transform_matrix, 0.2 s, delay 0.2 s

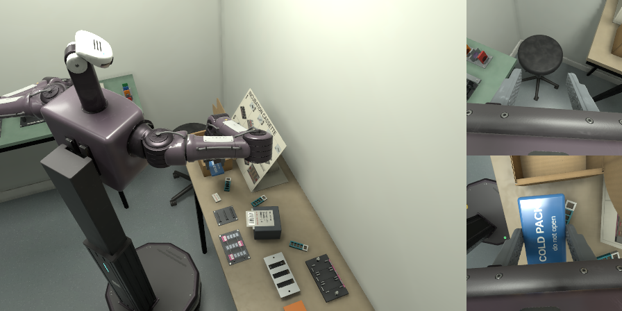R 381 -209 1015, 9 10 -99, 74 -67 0, 58. L 410 400 1123, 72 -26 -64, -34 -94 1, 61. Base. Camera -469 -805 2236, 57 34 -75, 51 -86 0
right matrix: 0.662 0.744 0.094 0.381 0.737 -0.668 0.097 -0.209 0.135 0.005 -0.991 1.015; gripper: 0.058
left matrix: 0.605 -0.339 0.721 0.410 -0.213 -0.941 -0.263 0.400 0.767 0.005 -0.641 1.123; gripper: 0.061
base: 0.000 0.000 0.000

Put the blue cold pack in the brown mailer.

right matrix: 0.649 0.755 0.092 0.438 0.749 -0.656 0.097 -0.129 0.134 0.005 -0.991 1.005; gripper: 0.052
left matrix: 0.604 -0.339 0.721 0.410 -0.213 -0.941 -0.264 0.400 0.768 0.006 -0.641 1.123
